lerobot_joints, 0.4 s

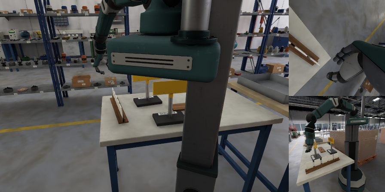R joints 39 79 47 35 -79, 589 -463 242, -25 -55 -79, 75 41 -52, 36, tips 15 21 125, 21 72 126, 4 72 125. Torso joints 899. Base. Camera -104 546 552, 34 -85 -39, -93 -37 -1
{"j1.pos": 38.7, "j2.pos": 78.9, "j3.pos": 47.4, "j4.pos": 35.1, "j5.pos": -79.4, "grip.pos": 37, "thumb_x.pos": 15.3, "thumb_y.pos": 21.2, "thumb_z.pos": 124.6, "index_x.pos": 20.7, "index_y.pos": 72.2, "index_z.pos": 125.5, "middle_x.pos": 3.9, "middle_y.pos": 72.0, "middle_z.pos": 125.0, "t1.pos": 899.5, "forward.pos": 0.0, "left.pos": 0.0, "turn_left.pos": 0.0}

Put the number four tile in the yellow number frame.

{"j1.pos": 38.7, "j2.pos": 78.8, "j3.pos": 47.7, "j4.pos": 35.0, "j5.pos": -79.4, "grip.pos": 38, "thumb_x.pos": 15.3, "thumb_y.pos": 21.3, "thumb_z.pos": 124.6, "index_x.pos": 20.7, "index_y.pos": 72.5, "index_z.pos": 125.0, "middle_x.pos": 3.9, "middle_y.pos": 72.0, "middle_z.pos": 125.0, "t1.pos": 858.2, "forward.pos": 0.1, "left.pos": 0.0, "turn_left.pos": 0.0}
